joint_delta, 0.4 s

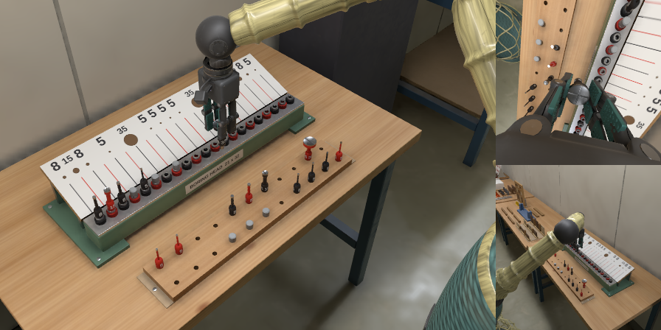R joints 138 29 40 94 -49 -70 -37, 779 -188 223, 0 0 -100, 97 -24 0, 32. Torso joints 521. Base. Camera 219 600 1043, 37 -61 -70, -85 -53 0

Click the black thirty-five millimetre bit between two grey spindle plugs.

R430410534376527490491468 B500500500
